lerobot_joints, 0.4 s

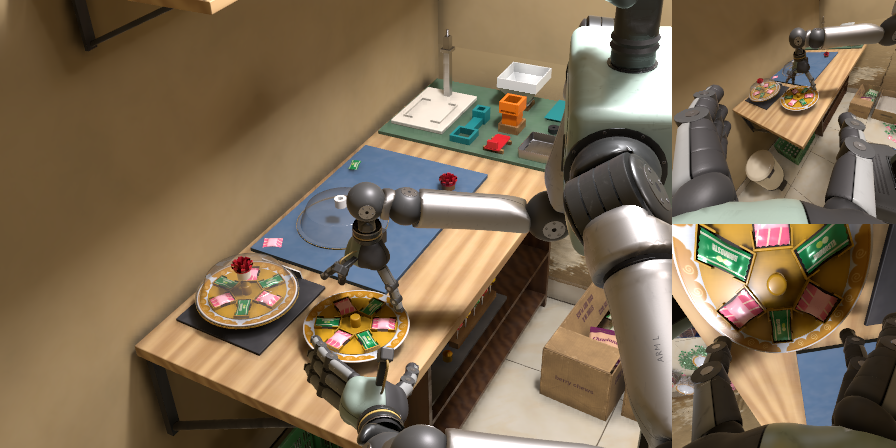R joints 7 0 -10 97 -4 -102 39, 503 -168 84, 4 -3 -100, 91 -42 5, 126, tips 0 -74 145, 23 102 129, 0 73 147, -23 102 130. L joints -36 59 34 113 -58 44 105, 403 310 351, 34 -91 -22, -91 -26 -32, 126, tips 0 76 145, 23 -74 147, 0 -74 147, -23 -74 147. Torso joints 888. Camera 170 1180 1230, 23 -79 -57, -97 -22 -8
{"right_j1.pos": 7.0, "right_j2.pos": 0.0, "right_j3.pos": -9.9, "right_j4.pos": 96.9, "right_j5.pos": -4.0, "right_j6.pos": -101.9, "right_j7.pos": 38.7, "right_grip.pos": 100, "right_thumb_x.pos": 0.0, "right_thumb_y.pos": -73.8, "right_thumb_z.pos": 145.5, "right_index_x.pos": 23.0, "right_index_y.pos": 102.4, "right_index_z.pos": 129.0, "right_middle_x.pos": 0.0, "right_middle_y.pos": 73.4, "right_middle_z.pos": 146.8, "right_ring_x.pos": -23.0, "right_ring_y.pos": 102.2, "right_ring_z.pos": 129.6, "left_j1.pos": -35.6, "left_j2.pos": 58.8, "left_j3.pos": 33.7, "left_j4.pos": 112.5, "left_j5.pos": -57.8, "left_j6.pos": 44.3, "left_j7.pos": 104.6, "left_grip.pos": 100, "left_thumb_x.pos": 0.0, "left_thumb_y.pos": 75.7, "left_thumb_z.pos": 144.9, "left_index_x.pos": 23.0, "left_index_y.pos": -74.1, "left_index_z.pos": 146.5, "left_middle_x.pos": 0.0, "left_middle_y.pos": -74.1, "left_middle_z.pos": 146.5, "left_ring_x.pos": -23.0, "left_ring_y.pos": -74.1, "left_ring_z.pos": 146.5, "t1.pos": 887.6}

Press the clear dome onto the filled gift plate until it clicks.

{"right_j1.pos": 7.3, "right_j2.pos": -0.1, "right_j3.pos": -9.4, "right_j4.pos": 99.5, "right_j5.pos": -3.7, "right_j6.pos": -104.2, "right_j7.pos": 38.7, "right_grip.pos": 92, "right_thumb_x.pos": 0.0, "right_thumb_y.pos": -65.5, "right_thumb_z.pos": 145.2, "right_index_x.pos": 23.0, "right_index_y.pos": 101.9, "right_index_z.pos": 129.5, "right_middle_x.pos": 0.0, "right_middle_y.pos": 65.5, "right_middle_z.pos": 146.7, "right_ring_x.pos": -23.0, "right_ring_y.pos": 101.8, "right_ring_z.pos": 129.8, "left_j1.pos": -35.6, "left_j2.pos": 58.8, "left_j3.pos": 33.7, "left_j4.pos": 112.6, "left_j5.pos": -57.8, "left_j6.pos": 44.3, "left_j7.pos": 104.6, "left_grip.pos": 100, "left_thumb_x.pos": 0.0, "left_thumb_y.pos": 75.8, "left_thumb_z.pos": 144.9, "left_index_x.pos": 23.0, "left_index_y.pos": -74.1, "left_index_z.pos": 146.5, "left_middle_x.pos": 0.0, "left_middle_y.pos": -74.1, "left_middle_z.pos": 146.5, "left_ring_x.pos": -23.0, "left_ring_y.pos": -74.1, "left_ring_z.pos": 146.5, "t1.pos": 887.6}
